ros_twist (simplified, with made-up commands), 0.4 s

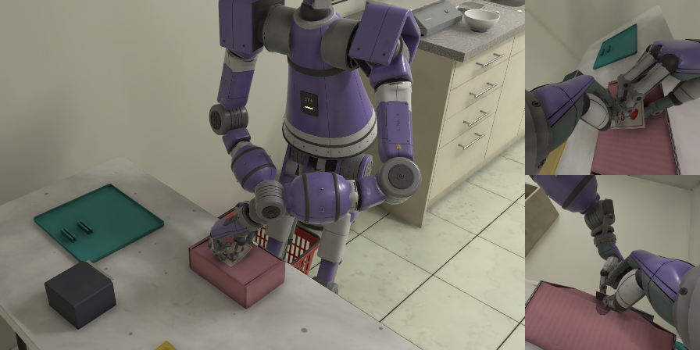R 371 4 99, 89 19 -41, 43 -7 90, 23, tips 15 24 124, 24 62 125, 7 62 125, -10 40 66. L 421 -3 85, 0 0 -100, -28 96 0, 9, tips 15 -35 124, 24 -59 125, 6 -59 125, -10 -40 66. Base. Camera 1358 671 1054, -72 -44 -54, -54 84 2

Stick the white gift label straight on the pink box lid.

right_twist: {linear: {x: 0.003, y: 0.000, z: -0.002}, angular: {x: 0.05, y: 0.27, z: 0.00}}
right_gripper: {position: 0.019}
right_thumb: {thumb_x: 0.001, thumb_y: 0.006, thumb_z: 0.000}
right_index: {index_x: 0.000, index_y: 0.000, index_z: 0.000}
right_middle: {middle_x: 0.000, middle_y: 0.000, middle_z: 0.000}
right_ring: {ring_x: 0.000, ring_y: 0.000, ring_z: 0.000}
left_twist: {linear: {x: -0.001, y: 0.000, z: -0.004}, angular: {x: 0.00, y: 0.00, z: 0.00}}
left_gripper: {position: 0.012}
left_thumb: {thumb_x: 0.000, thumb_y: 0.000, thumb_z: 0.000}
left_index: {index_x: -0.003, index_y: 0.001, index_z: 0.000}
left_middle: {middle_x: 0.000, middle_y: 0.000, middle_z: 0.000}
left_ring: {ring_x: 0.000, ring_y: 0.000, ring_z: 0.000}
cmd_vel: {linear: {x: 0.000, y: 0.000}, angular: {z: 0.000}}
